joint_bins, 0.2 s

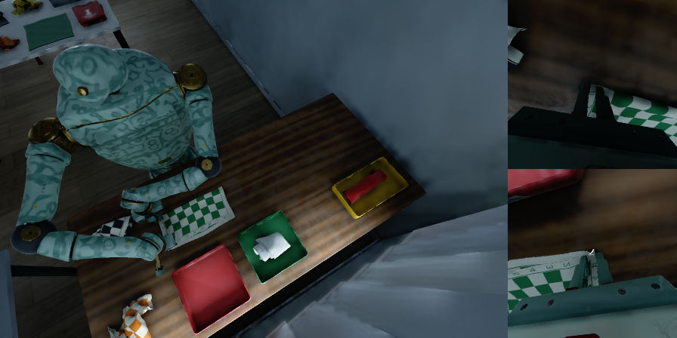R joints 102 26 -120 90 -103 75 40, 493 -142 15, -12 0 -99, -1 -100 0, 16. L joints 78 -11 -98 87 94 -106 135, 361 -135 15, 12 -1 -99, -1 100 -1, 14. Torso joints 256. Base. Camera 763 118 1005, -37 21 -91, 50 87 0

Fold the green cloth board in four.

128 128 128 128 128 128 128 32 128 128 128 128 128 128 128 25 128 128 128 128
